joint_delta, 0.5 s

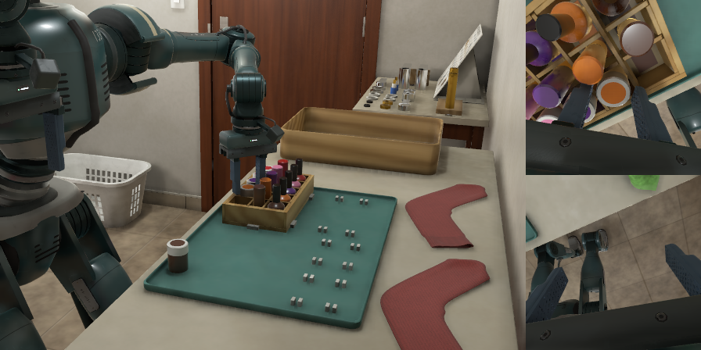R joints 118 76 -89 128 -67 107 -124, 310 -301 270, 0 0 -100, 0 -100 0, 110. L joints 75 77 -89 135 -102 82 24, 309 281 65, 1 0 -100, -58 -82 0, 43. Torso joints 382. Base. Camera 886 -786 520, -43 84 -33, 89 46 2

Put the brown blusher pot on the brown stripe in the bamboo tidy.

L528506529510545535498499 B500500500
